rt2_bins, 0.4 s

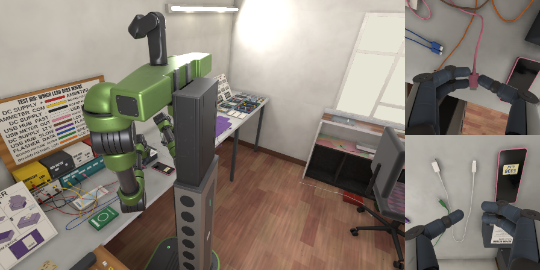R 258 -449 928, 0 0 -100, 18 98 0, 28, tips 0 -23 129, 12 22 130, -12 22 130. L 313 -186 904, 15 9 -98, -4 -99 -10, 12, tips 0 17 128, 12 -12 130, -12 -12 131. Base. Camera -372 691 1757, 28 -82 -50, -94 -33 2

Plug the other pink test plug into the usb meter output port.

0 128 128 128 128 128 128 198 128 128 128 128 128 128 128 128 128 181 139 138 157 86 81 255 128 128 128 128 128 128 128 128 128 128 128 128
